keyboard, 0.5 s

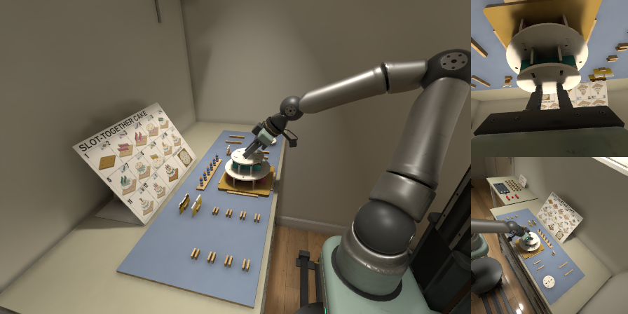R 32 388 702, -62 77 16, -25 0 -97, 28. Base. Camera 518, -2 50 86, 100 3 0

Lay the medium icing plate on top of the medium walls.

> d2 f3 w2 q1 x6
